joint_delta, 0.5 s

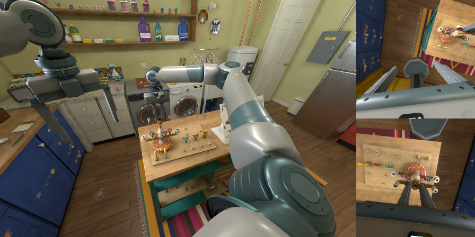R joints 108 54 -107 96 -80 86 66, 624 -377 250, 0 0 -100, 43 90 0, 27. L joints 113 8 -83 91 -66 99 -94, 519 -63 430, 0 0 -100, 0 -100 0, 128. Torso joints 796. Camera 121 -62 677, 59 -55 -59, -68 -73 0

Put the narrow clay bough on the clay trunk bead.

R464502493507475466507490
